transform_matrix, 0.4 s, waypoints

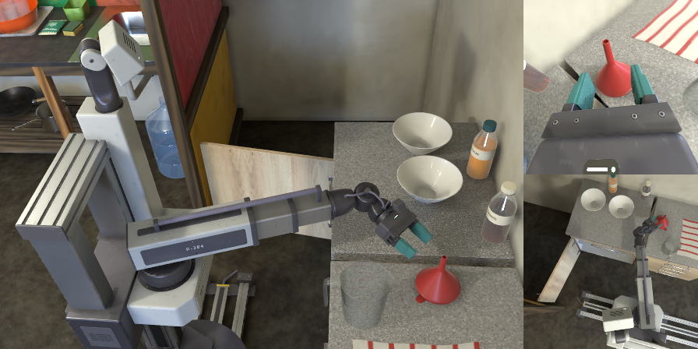R 722 66 934, 73 -61 -30, -64 -77 0, 58. Camera 518 -828 2040, -15 71 -69, 99 12 -9
matrix: 0.232 -0.641 0.731 0.722 -0.194 -0.767 -0.611 0.066 0.953 0.000 -0.303 0.934; gripper: 0.058

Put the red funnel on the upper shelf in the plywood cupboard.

matrix: 0.224 -0.641 0.734 0.722 -0.186 -0.768 -0.613 0.066 0.957 0.001 -0.291 0.919
